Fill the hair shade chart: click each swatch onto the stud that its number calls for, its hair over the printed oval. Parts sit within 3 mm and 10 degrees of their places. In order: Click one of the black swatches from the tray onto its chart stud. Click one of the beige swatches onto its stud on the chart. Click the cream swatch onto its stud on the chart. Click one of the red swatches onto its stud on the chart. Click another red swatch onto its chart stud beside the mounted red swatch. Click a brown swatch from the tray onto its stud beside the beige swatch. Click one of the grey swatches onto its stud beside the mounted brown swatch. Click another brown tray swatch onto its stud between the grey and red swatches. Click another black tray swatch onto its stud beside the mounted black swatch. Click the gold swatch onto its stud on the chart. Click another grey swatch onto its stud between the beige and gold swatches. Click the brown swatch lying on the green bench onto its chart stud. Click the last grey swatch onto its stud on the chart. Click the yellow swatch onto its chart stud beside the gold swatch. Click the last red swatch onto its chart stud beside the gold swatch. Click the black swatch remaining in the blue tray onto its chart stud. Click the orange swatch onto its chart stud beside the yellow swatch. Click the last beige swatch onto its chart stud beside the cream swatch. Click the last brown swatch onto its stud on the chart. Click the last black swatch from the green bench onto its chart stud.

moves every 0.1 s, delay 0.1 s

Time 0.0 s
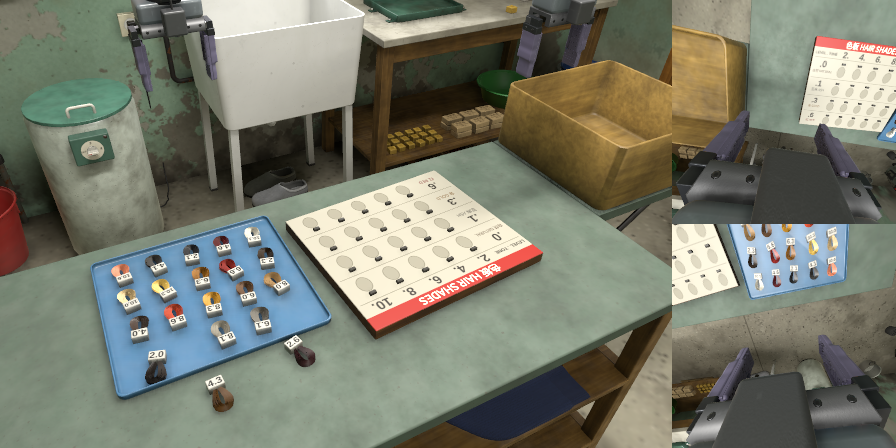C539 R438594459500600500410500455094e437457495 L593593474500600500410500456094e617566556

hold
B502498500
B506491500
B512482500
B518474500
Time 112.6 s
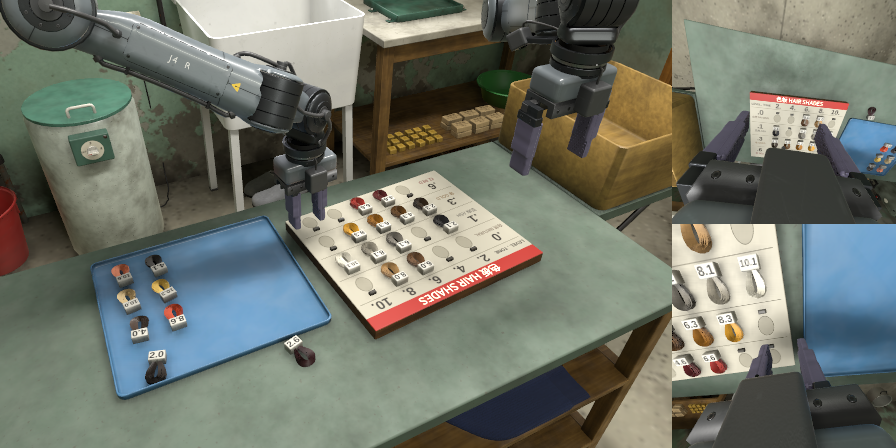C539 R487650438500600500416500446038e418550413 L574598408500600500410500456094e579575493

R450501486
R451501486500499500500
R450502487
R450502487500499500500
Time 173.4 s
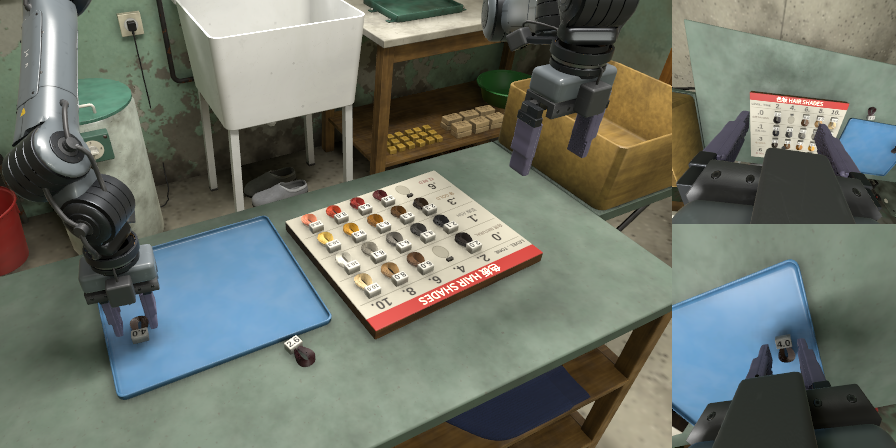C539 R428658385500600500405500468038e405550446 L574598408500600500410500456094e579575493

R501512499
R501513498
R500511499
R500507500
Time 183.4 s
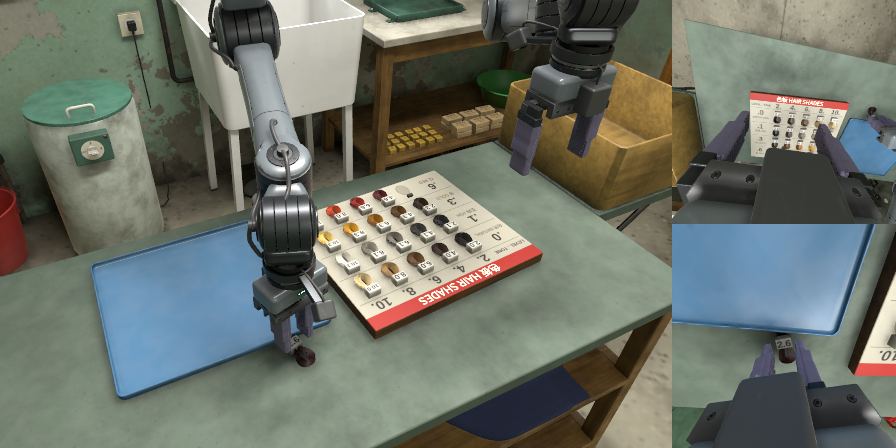C539 R487660381500600500573500568031e467575463 L574598408500600500410500456094e579575493

R500510500
R500510501
R500507501
hold
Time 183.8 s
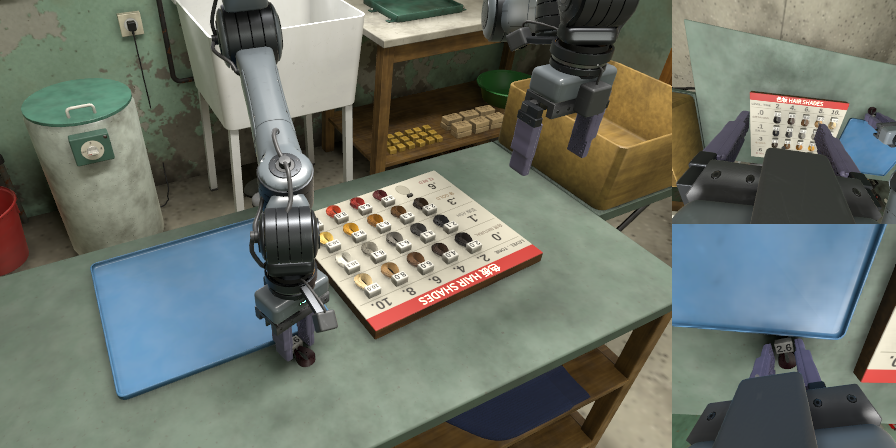C539 R487664380500600500573500568031e468575462 L574598408500600500410500456094e579575493

hold
R500500500500501500469
hold
R500500500500500500500
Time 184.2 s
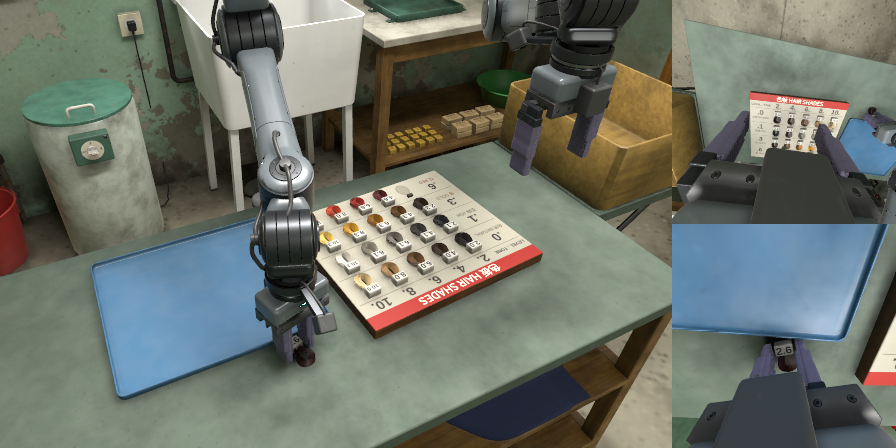C539 R487665380500600500574500568031e468575462 L574598408500600500410500456094e579575493

hold
hold
hold
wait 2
R500491500
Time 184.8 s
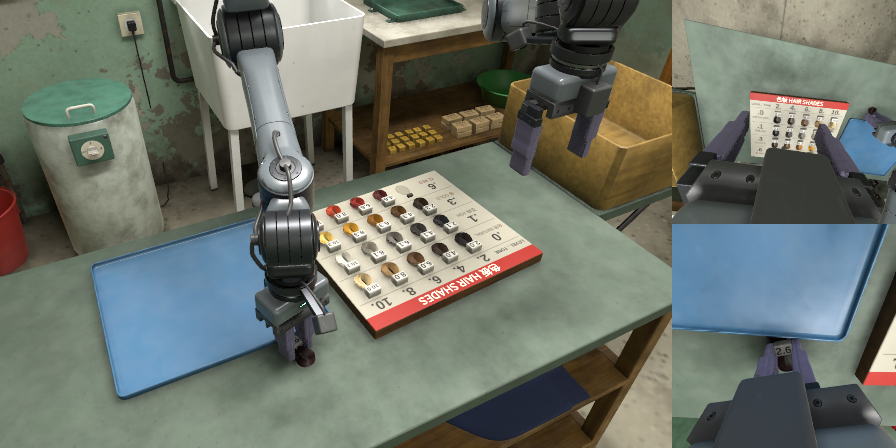C539 R487665380500600500574500568023e468575462 L574598408500600500410500456094e579575493

R501482501500498500500
R506478510500487500500
R512478521500475500500
R518481533500466500500
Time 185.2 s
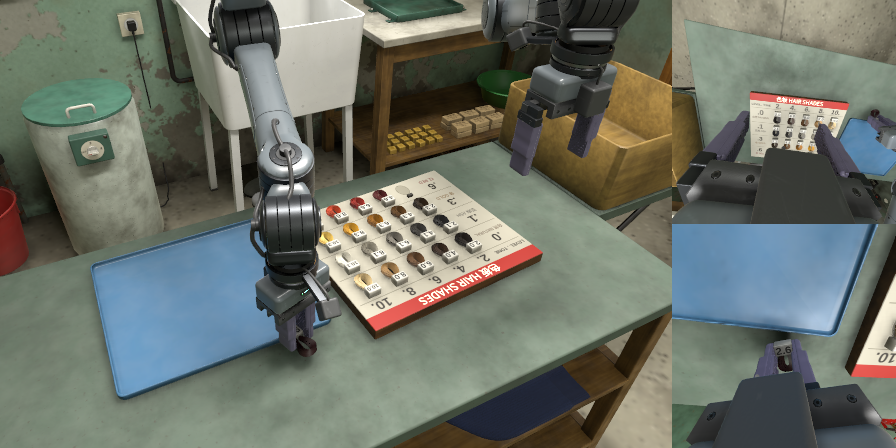C539 R489659382500600500568500574023e466575465 L574598408500600500410500456094e579575493

R523484542500461500500
R526488547501458500500e464491515
R527492548501458500500e464492506
R527494547501458500500
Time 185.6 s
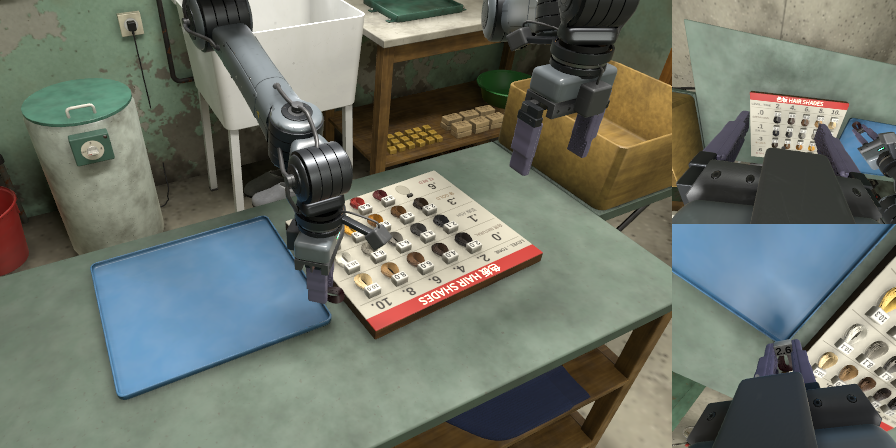C539 R498651400500600500517501599023e451572473 L574598408500600500410500456094e579575493

R529495548501458499500
R528496548500458499500
R527497547500458499500
R527498547501458500500
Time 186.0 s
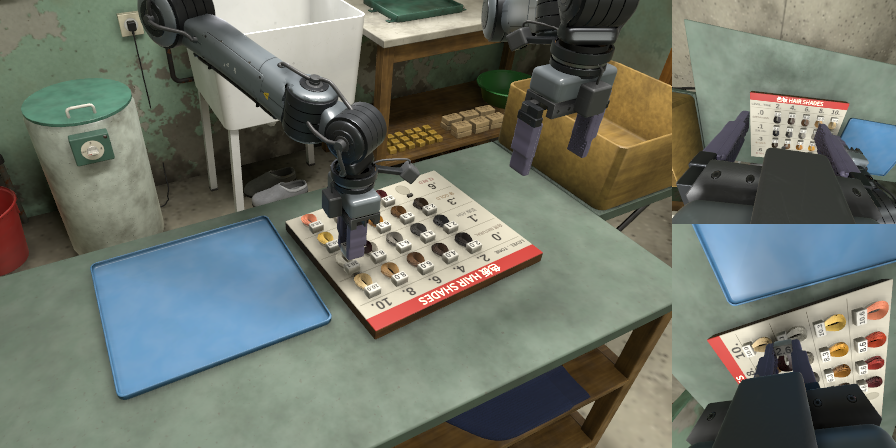C539 R510649421500600499454500589023e437569468 L574598408500600500410500456094e579575492

R529499548501458500500
R529500547501458500500
R527501547500457500500
R527502547500457500500
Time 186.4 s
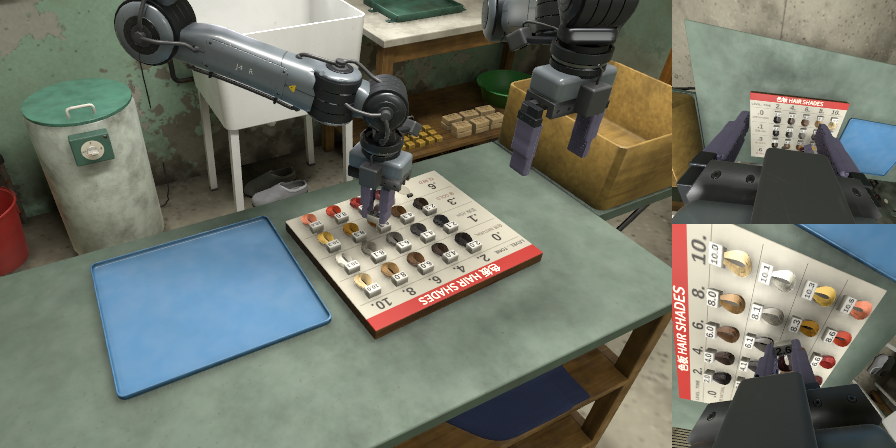C539 R522648443500600500410500543023e435570454 L574598408500600500410500456094e579575493

R528503546501459500500
R527504543501462500500
R524505539501465500500e537507490
R519508530500471500500e533505492
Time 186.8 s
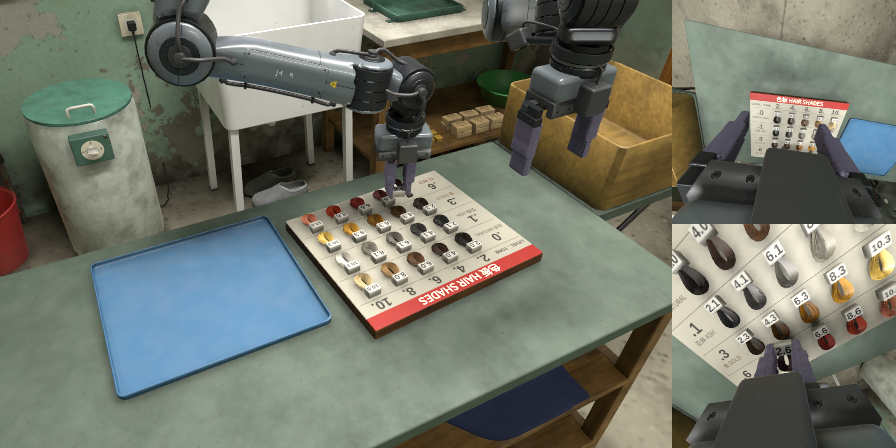C539 R533649464500600500402500481023e448574444 L574598408500600500410500456094e579575492

R515510522500478500500e526503497
R508511513501488500500e516501498
R502510503e507500496
R500506498e502500497
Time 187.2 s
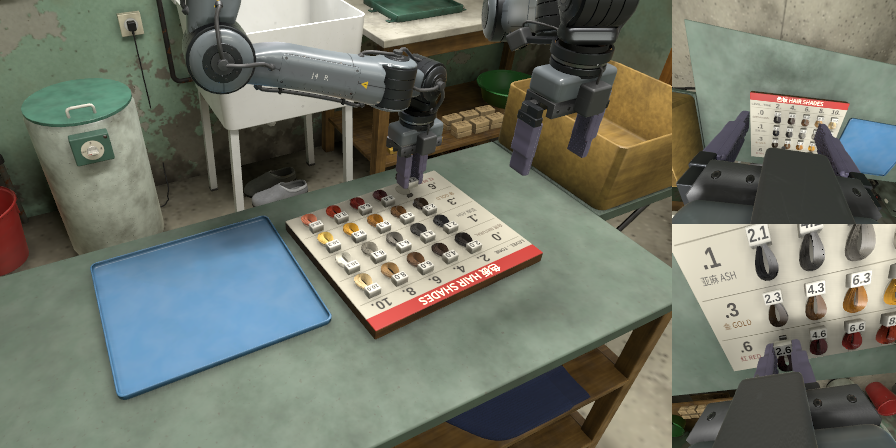C539 R539653474500600500413500450023e459575442 L574598408500600500410500456094e579575493

R500502499500500500500e500500499
hold
hold
R500503500
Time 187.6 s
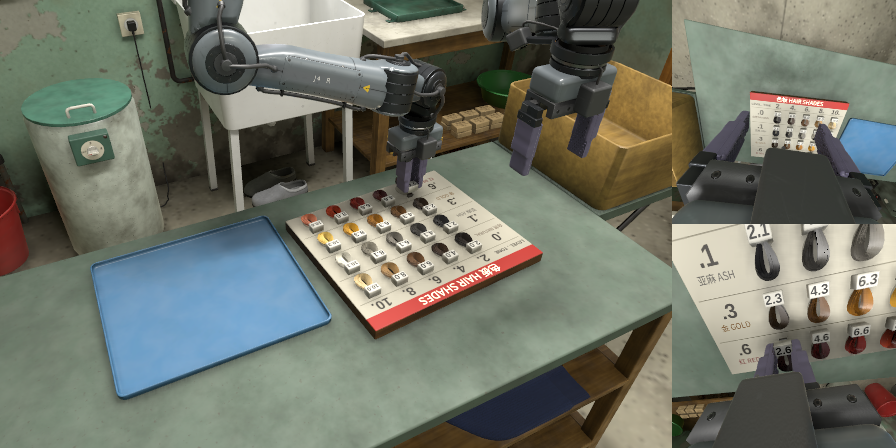C539 R539655474500600500414500449023e460575441 L574598408500600500410500456094e579575493

R500507500
R500508500
R499507500
R498508500
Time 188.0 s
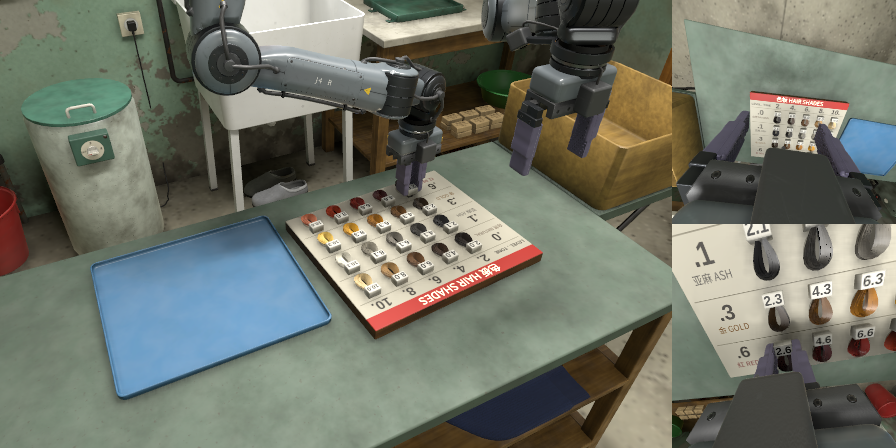C539 R539657474500600500414500449023e461575441 L574598408500600500410500456094e579575493

R496511499
R494512498
R492515498
R491517498
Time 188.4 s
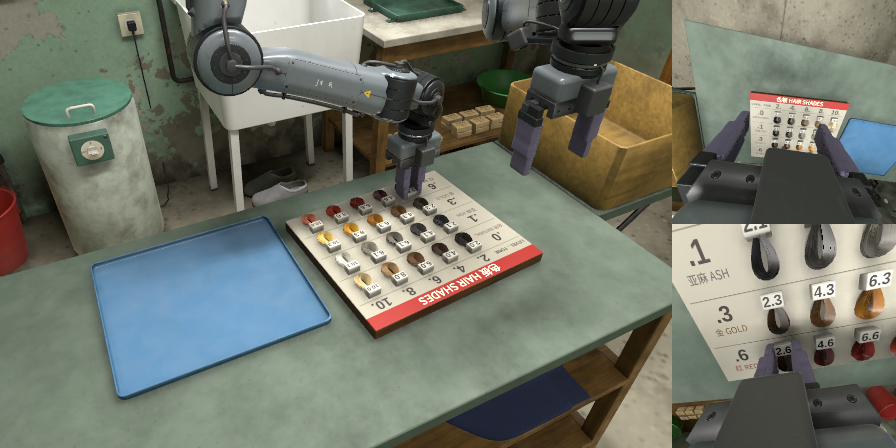C539 R539659474501600500414501449023e461575440 L575598408500600500410500456094e579575493

hold
R494512499
R497506499
R499502500
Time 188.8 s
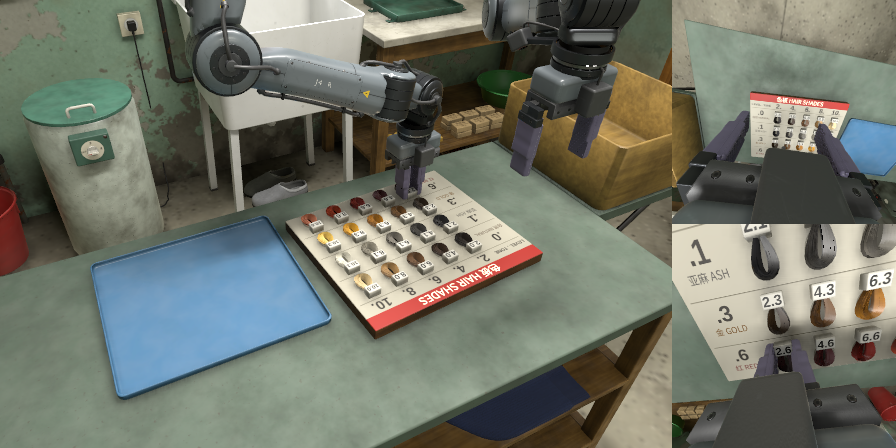C539 R539659474501600500414501449023e461575440 L575599408500600500410500456094e579575493

R500499500
R501498500
hold
hold
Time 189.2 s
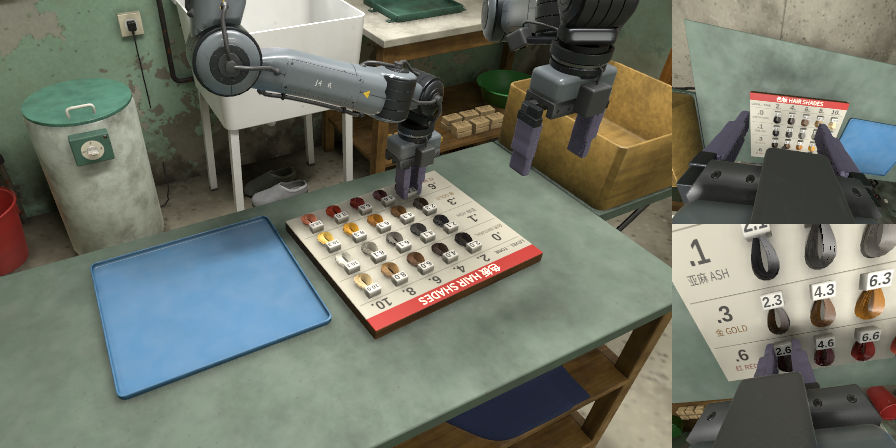C539 R539659474501600500414501449023e461575440 L574598408500600500410500456094e579575493

R500500500500500500500 Le491500501
hold
hold
hold
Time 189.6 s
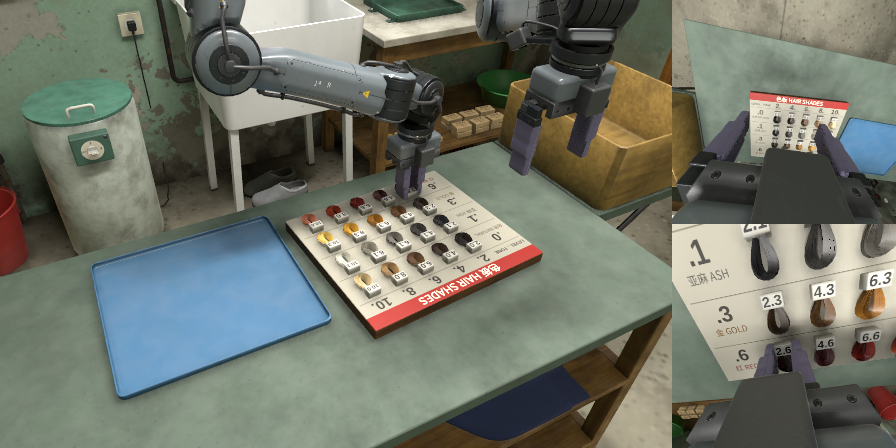C539 R539659474501600500414501450023e461575440 L574598408500600500410500456094e576575493

R500500500500500500515
hold
hold
hold
R500500500
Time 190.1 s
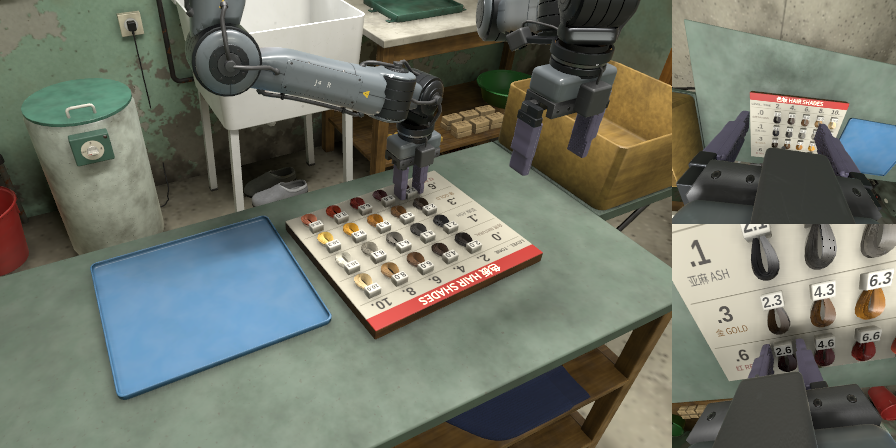C539 R539659474501600500414501450038e461575440 L574598408500600500410500456094e576575493

R500493500500500501500
R500484501
R499476504
R497469506499499500540
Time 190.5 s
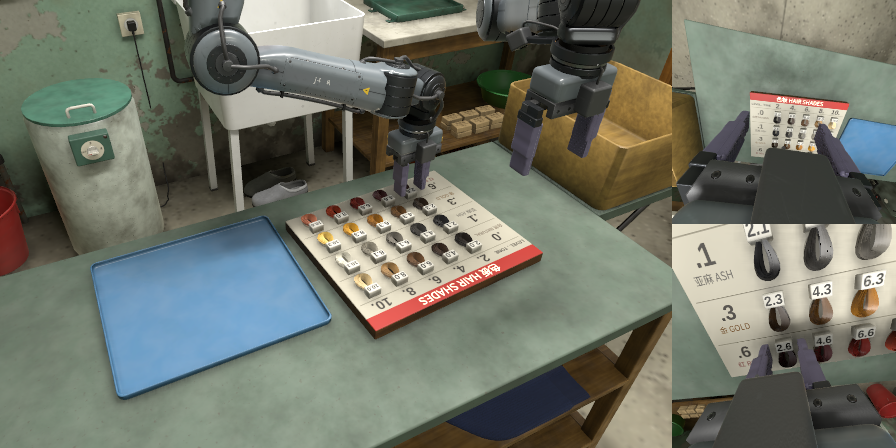C539 R539657474500600500414501450038e460575441 L574598408500600500410500456094e576575493

R495467510499499500540
R493470514500500501540
R490474519500500501540
R489477522500500500540
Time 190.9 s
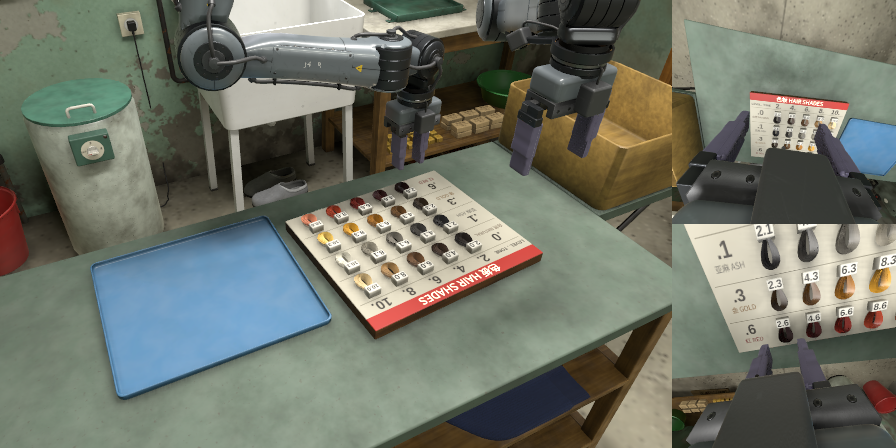C539 R537642478500600500414500449038e455575446 L574598408500600500410500456094e576575493

R488480522500500500540
R489483522500500500528
R490486521
R491489518
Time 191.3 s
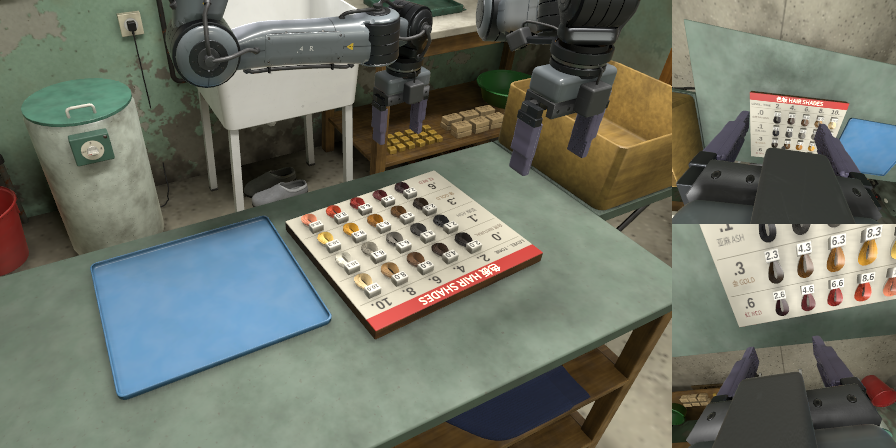C539 R533633487500600500414500449078e452575448 L574598408500600500410500456094e576575493

R493493513
R495496509
R498498505
hold
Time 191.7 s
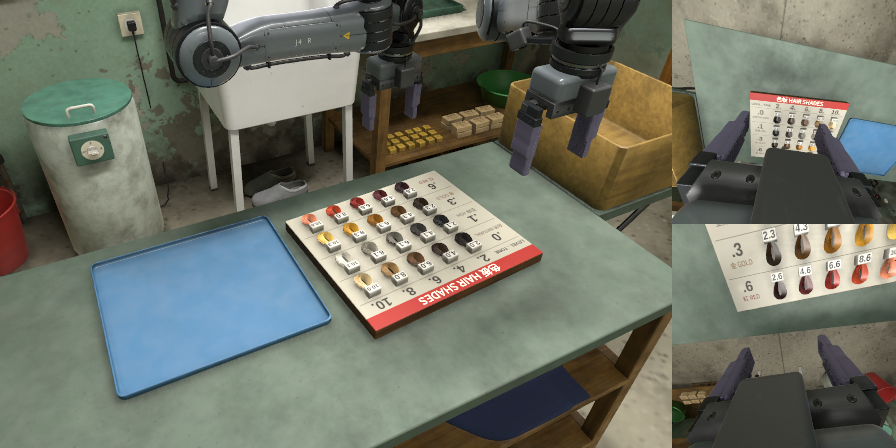C539 R529629494500600500414500449094e452575447 L574598408500600500410500456094e576575493

R500500500
hold
hold
hold
